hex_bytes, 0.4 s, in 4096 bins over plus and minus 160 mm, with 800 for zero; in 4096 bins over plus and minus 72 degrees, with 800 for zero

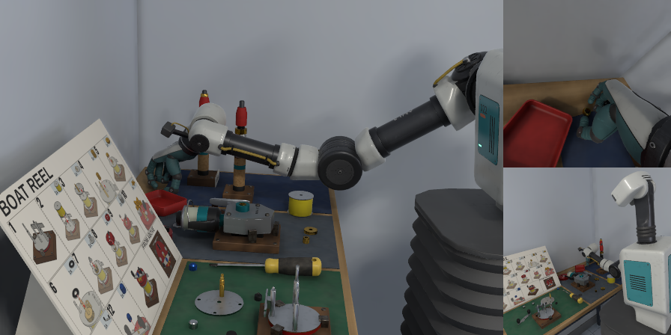R -198 531 1422, -15 98 -15, -72 0 69, 17, tips 17 24 107, 17 69 108, 6 43 75, -10 40 66, -21 39 60. Base. Camera 1334, 1 31 95, 100 -4 0

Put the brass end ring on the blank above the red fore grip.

7F27FA832800800800D7C8008207FE8067DF800800800800800800800800800800800800800
